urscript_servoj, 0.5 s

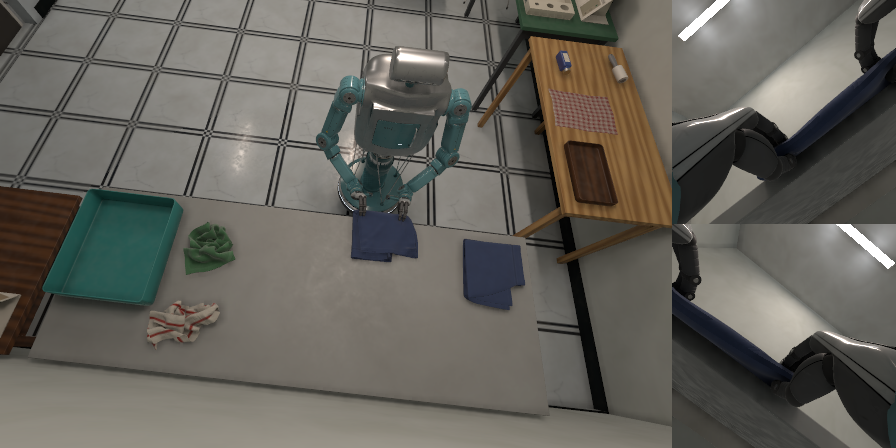R joints 17 21 -54 78 -125 -66 140, 508 -115 809, 99 12 -11, 11 3 99, 6, tips 16 39 122, 21 59 124, 4 61 124. L joints 21 16 -61 71 -122 -70 138, 508 74 798, 98 -13 -11, -11 3 -99, 6, tips 17 -42 122, 21 -62 125, 4 -63 125. Torso joints 253. Base. Camera 1156 -268 2195, -39 2 -92, -9 99 6
servoj([0.2895, 0.3597, -0.9350, 1.3536, -2.1774, -1.1567, 2.4508]) # right
rq_move(239) # right
set_thumb([0.016, 0.039, 0.122]) # right
set_index([0.021, 0.059, 0.124]) # right
set_middle([0.004, 0.061, 0.124]) # right
servoj([0.3664, 0.2776, -1.0616, 1.2418, -2.1213, -1.2280, 2.4097]) # left
rq_move(239) # left
set_thumb([0.017, -0.042, 0.122]) # left
set_index([0.021, -0.062, 0.125]) # left
set_middle([0.004, -0.063, 0.125]) # left
set_torso([0.253])
set_base([0.000, 0.000, 0.0000])

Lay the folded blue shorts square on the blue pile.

servoj([0.2723, 0.3868, -0.9148, 1.4530, -2.1406, -1.0949, 2.3930]) # right
rq_move(255) # right
set_thumb([0.017, 0.050, 0.118]) # right
set_index([0.021, 0.049, 0.121]) # right
set_middle([0.005, 0.057, 0.123]) # right
servoj([0.3498, 0.3138, -1.0420, 1.3571, -2.0835, -1.1636, 2.3456]) # left
rq_move(255) # left
set_thumb([0.017, -0.051, 0.119]) # left
set_index([0.020, -0.049, 0.121]) # left
set_middle([0.005, -0.057, 0.123]) # left
